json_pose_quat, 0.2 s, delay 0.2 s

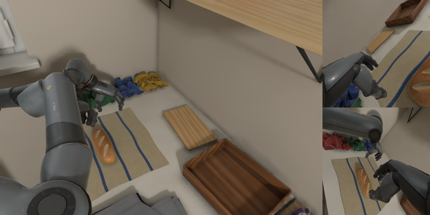R 366 52 207, 0 0 -100, 73 68 0, 40, tips 17 21 123, 26 76 124, 6 78 124, -15 76 121. L 500 244 101, 1 -1 -100, -99 16 -2, 72, tips 17 -2 124, 28 -91 125, 6 -91 125, -16 -90 121. Camera 405 -538 740, 31 70 -64, 92 -38 3
{"right": {"position": [0.366, 0.052, 0.207], "rotation": [0.003, 0.400, 0.917, -0.001], "gripper": 0.040, "thumb": [0.017, 0.021, 0.123], "index": [0.026, 0.076, 0.124], "middle": [0.006, 0.078, 0.124], "ring": [-0.015, 0.076, 0.121]}, "left": {"position": [0.500, 0.244, 0.101], "rotation": [0.001, -0.648, 0.762, -0.009], "gripper": 0.072, "thumb": [0.017, -0.002, 0.124], "index": [0.028, -0.091, 0.125], "middle": [0.006, -0.091, 0.125], "ring": [-0.016, -0.090, 0.121]}}

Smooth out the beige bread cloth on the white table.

{"right": {"position": [0.350, 0.094, 0.180], "rotation": [0.000, 0.344, 0.939, 0.000], "gripper": 0.027, "thumb": [0.017, 0.026, 0.122], "index": [0.026, 0.070, 0.124], "middle": [0.006, 0.073, 0.124], "ring": [-0.015, 0.073, 0.121]}, "left": {"position": [0.516, 0.263, 0.097], "rotation": [0.001, -0.631, 0.776, -0.008], "gripper": 0.059, "thumb": [0.017, -0.009, 0.124], "index": [0.027, -0.084, 0.125], "middle": [0.006, -0.083, 0.125], "ring": [-0.016, -0.082, 0.121]}}
